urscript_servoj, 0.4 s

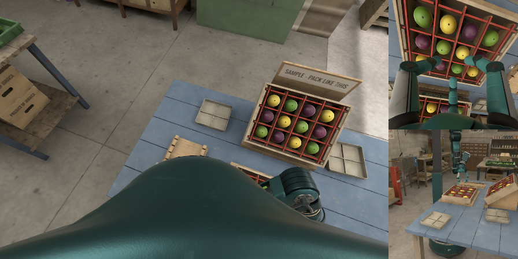R joints 70 3 135 -35 -109 -143, 124 -294 158, 0 0 -100, 60 80 0, 53, tips 0 -35 152, 30 17 153, -30 17 152. Torso joints 773. Base. Camera 95 -1 799, 47 -1 -88, -1 -100 0
servoj([1.2208, 0.0445, 2.3601, -0.6117, -1.9074, -2.5030])
rq_move(163)
set_thumb([0.000, -0.035, 0.152])
set_index([0.030, 0.017, 0.153])
set_middle([-0.030, 0.017, 0.152])
set_torso([0.773])
set_base([0.000, 0.000, 0.0000])

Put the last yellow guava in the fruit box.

servoj([1.2095, 0.0556, 2.3590, -0.6159, -1.9250, -2.5011])
rq_move(162)
set_thumb([0.000, -0.035, 0.153])
set_index([0.029, 0.017, 0.152])
set_base([0.000, 0.000, 0.0002])
